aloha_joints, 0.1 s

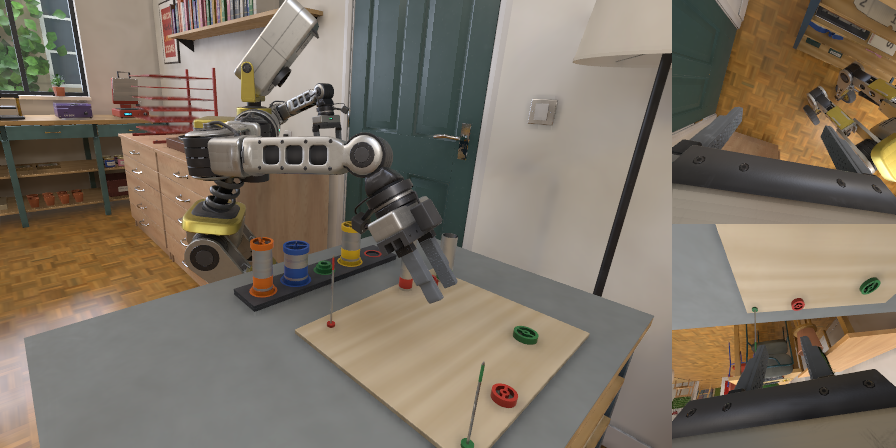R joints 88 101 -83 74 -102 58 18, 353 -753 180, 46 -42 -79, 67 74 0, 46. L joints 102 86 -74 133 -70 100 3, 299 295 226, 11 -13 -98, -74 -68 0, 110. Torso joints 311. Base. Camera 145 -1204 427, 12 94 -32, 99 -11 4
[1.783, 1.496, -1.295, 2.314, -1.220, 1.737, 0.052, 1.00, 1.528, 1.770, -1.441, 1.299, -1.778, 1.015, 0.313, 0.42, 0.311, 0.000, 0.000, 0.000]

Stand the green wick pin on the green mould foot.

[1.782, 1.496, -1.295, 2.313, -1.221, 1.738, 0.053, 1.00, 1.503, 1.674, -1.434, 1.083, -1.829, 0.913, 0.340, 0.42, 0.311, 0.000, 0.000, 0.000]
